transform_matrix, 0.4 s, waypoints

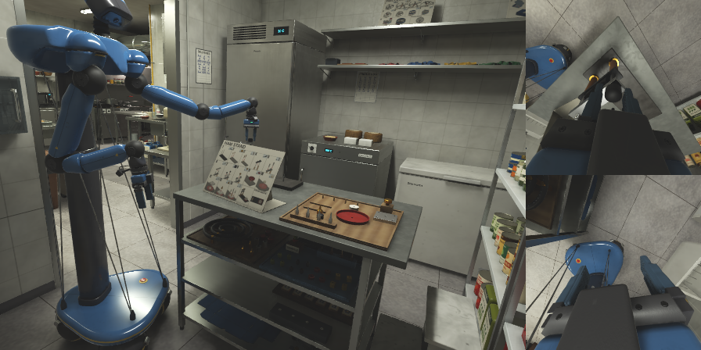R 269 -215 918, 15 0 -99, 8 -100 1, 94. L 672 492 1100, 0 0 -100, 99 15 0, 38. Base. Camera 744 -1409 1383, 1 96 -26, 100 0 5
right matrix: 0.986 0.076 0.150 0.269 0.076 -0.997 0.001 -0.215 0.150 0.010 -0.989 0.918; gripper: 0.094
left matrix: -0.147 0.989 0.002 0.672 0.989 0.147 -0.005 0.492 -0.005 0.002 -1.000 1.100; gripper: 0.038
base: 0.000 0.000 0.000

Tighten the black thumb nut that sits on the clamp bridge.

left matrix: -0.867 0.499 0.002 0.672 0.499 0.867 -0.001 0.491 -0.002 0.000 -1.000 1.100
